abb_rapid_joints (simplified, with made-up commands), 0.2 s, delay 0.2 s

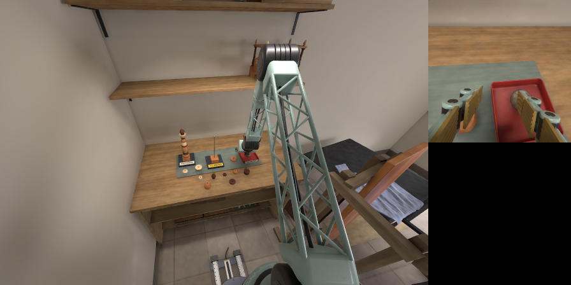R joints 16 58 113 1 -32 -1, 903 -245 107, 62 -18 -76, -27 -96 1, 69. Torso joints 334. Base. Camera 63 192 934, 76 -17 -63, -22 -98 0
MoveAbsJ [15.6,58.4,113.3,0.6,-31.9,-0.7], v10, fine, tool0;
g_MoveTo 68.6;
Set_torso [333.6];
Set_base [0.0,0.0,0.0];

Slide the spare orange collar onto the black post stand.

MoveAbsJ [11.6,60.2,116.7,-0.4,-37.1,0.4], v200, fine, tool0;
